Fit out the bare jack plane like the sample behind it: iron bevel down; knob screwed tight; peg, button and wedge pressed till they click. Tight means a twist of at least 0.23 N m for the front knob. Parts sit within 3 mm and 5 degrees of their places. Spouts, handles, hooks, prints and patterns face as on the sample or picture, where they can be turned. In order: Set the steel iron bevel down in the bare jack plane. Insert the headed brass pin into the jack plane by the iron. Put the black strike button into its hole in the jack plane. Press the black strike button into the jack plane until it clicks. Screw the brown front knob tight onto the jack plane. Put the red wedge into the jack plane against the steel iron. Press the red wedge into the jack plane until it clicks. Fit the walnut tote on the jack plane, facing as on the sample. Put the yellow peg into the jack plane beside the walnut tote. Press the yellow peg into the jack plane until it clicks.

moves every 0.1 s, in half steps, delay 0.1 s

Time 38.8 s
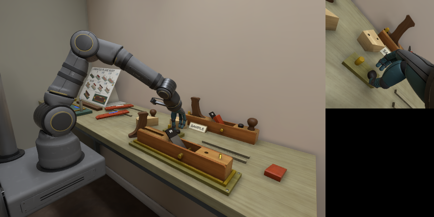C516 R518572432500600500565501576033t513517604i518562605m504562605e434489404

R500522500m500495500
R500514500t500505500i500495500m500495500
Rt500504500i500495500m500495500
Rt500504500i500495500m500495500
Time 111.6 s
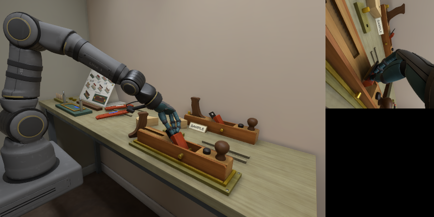C516 R511557388541584465565500576003t514526606i518542605m503542605e407483377

hold
R506506495
R506506497500498500500
R504504499
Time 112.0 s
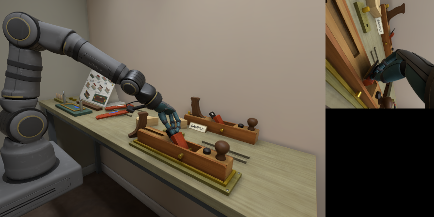C516 R511557388540585465566500576000t515528606i518539604m503541604e407482377

hold
R503502500
R501500499
R500498500
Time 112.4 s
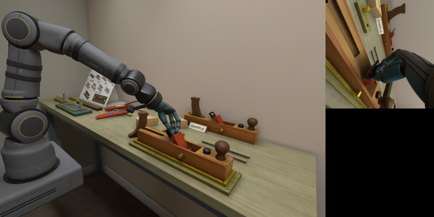C516 R510557388540584465565500576000t515528606i518539604m503541604e407482376

R497498500
Rt499509497i500497499m500499500
R493496501t499505498i500498499
R493490501501500501500
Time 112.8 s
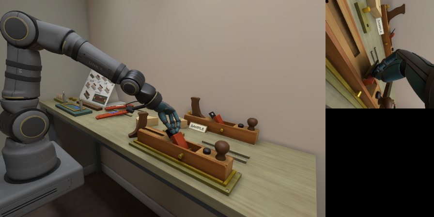C516 R510557388541584465565500576000t513533605i518542605m503541604e406482375

R494470503i499497499
R496452504501500501500t500504499m500501500
R496452507501506501500t500498500i500503501m500507501
R491466511504514502500t500488501i501516502m500517502
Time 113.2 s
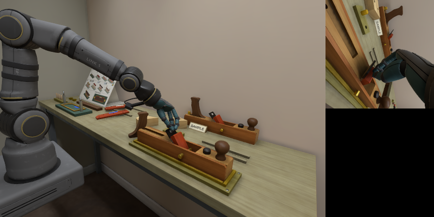C516 R509553388540585466565500576000t513533604i518542605m503540604e404482372

R487480521507526504500t500481500i500521500m500520501
R482484531508538506500t500482500i500519500
R478480540513552507500i499512498m500512499
R473474547515564508500i500506499
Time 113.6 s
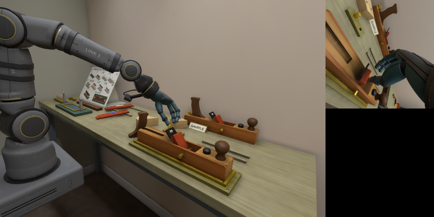C516 R506548391533587464575499566032t513516605i518562606m503560605e401481369

R467468556520576506500m500504500
R463464563521584505500
R458464567523590504500
R455464569525594501500
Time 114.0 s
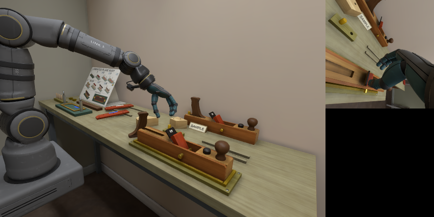C516 R501544399516591463593498537040t513513605i518565605m503566605e401481372

R454466571527594499500
R453470569527594497500
R451478568526594495500
R451490568523594492500
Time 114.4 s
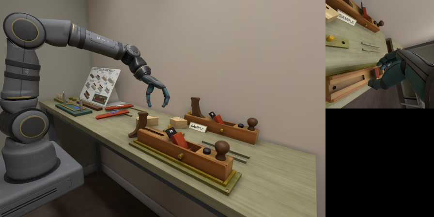C516 R493538410499596473599497485040t513513605i518565605m503566605e404482379

R451502565523594489500
R453512564520590486500
R456522558519584485500
R462528553515574486500
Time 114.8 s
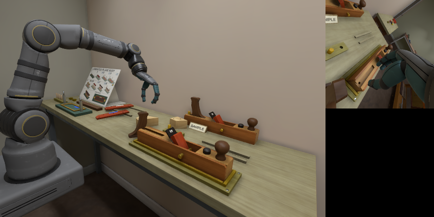C516 R485538421494599488578497438040t513513605i518565605m503566605e408485388

R467528544512562489500
R473526536510552490500
R479520525507538493500
R487514518506526495500
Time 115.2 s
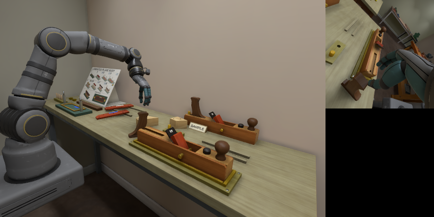C516 R479542429498600497549498413040t513513605i518565605m503566605e410488396

R493508510503514497500
hold
R500500500
hold
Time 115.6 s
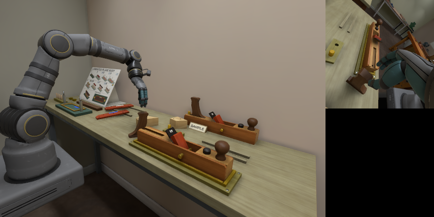C516 R477544432500600499539499408040t513513605i518565605m503566605e410489399

hold
R504518499
R507540499501502501500
R507570499
R504588499
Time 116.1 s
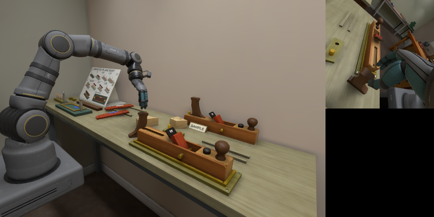C516 R477547432500600500538500408040t513513605i518565605m503566605e411489399

R501596499
R500588500t500504500i500497500m500497500
R500570500t500506500i500495500m500495500
R501546499t500506500m500495500
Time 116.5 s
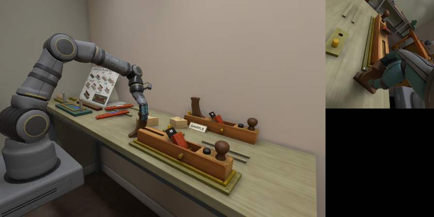C516 R477562432500600500538500407037t513515605i518564605m503564605e412491402

R501526499t500505500i500495500m500495500
Rt500504500i500496500m500495500
Rt500504500i500496500m500495500
Rt500504500i500496500m500495500
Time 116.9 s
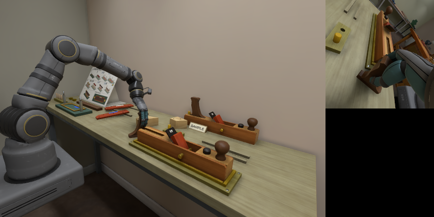C516 R478567432500600500538500407024t513521605i518558605m503557605e413492404

Rt500505500i500496500m500495500
Rt499500500i500496500m500500499
Rt500504499i500498500m500498499
Rt501512496i499494498m500496498
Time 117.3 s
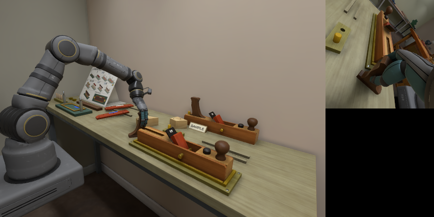C516 R478567432500600500538500407022t513521605i518555605m503556605e413492404

Rt502520494i499490497m500493498
Rt502521493i499488496
R499498501m501492498
Rm501492497
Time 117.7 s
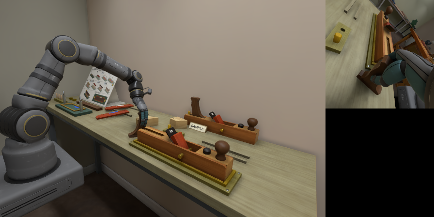C516 R478567432500600500538500407019t513524604i517555605m503555605e413492404

Ri500487496
hold
hold
R501482499
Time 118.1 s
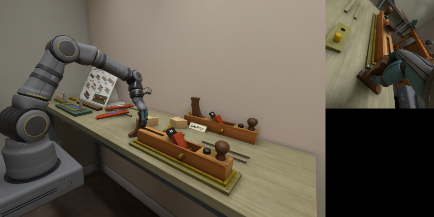C516 R477567432500600500538500407019t513524604i518555605m504555605e413492404

R501464499501498501500
R499456499504490504500
R497462497508480512500
R496474496512466519500
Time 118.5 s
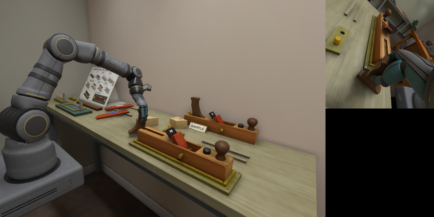C516 R477562432499600501540502408019t513524604i518555605m504555605e412491402

R493482496518456525500
R492484494523442530500
R489486494526432533500
R486484494529422533500
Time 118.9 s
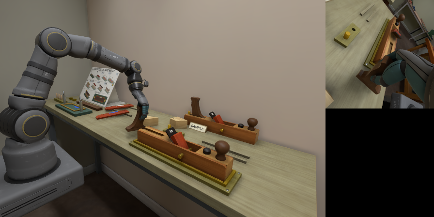C516 R475559432483598509560517422019t513524604i518555605m504555605e410488395

R485482495529414528500
R482480495529408519500
R479478495529404511500
R479478495530404500500
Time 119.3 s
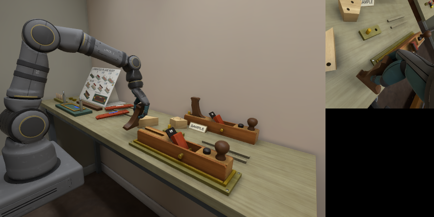C516 R472556431464593511585537462019t513524604i518555605m504555605e408484386

R476478495530404494500
R476478495527404485500
R475478496523406478500
R473478495518410467500
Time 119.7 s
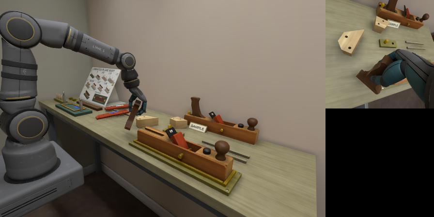C516 R468553430463593506592536517019t513524604i518555605m504555605e402482375

R472478496514416459500
R472480496510426455500
R476482498506436456500
R482488495504450463500
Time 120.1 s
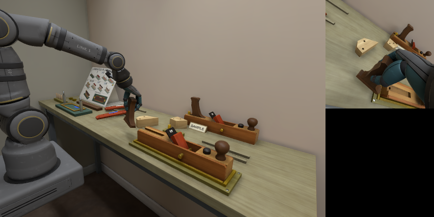C516 R464549429483598501580514559019t513524604i518555605m504555605e394481365

R489494494502460470500
R502508487502474482500
R513520485502486490500
R515520486
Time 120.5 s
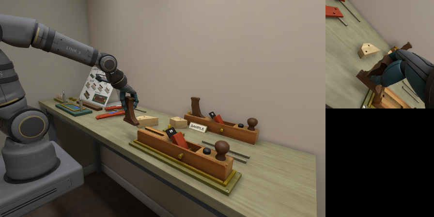C516 R463549428499600500566500575019t513524604i518555605m504555605e390483357

R512512492500498497500
hold
hold
hold
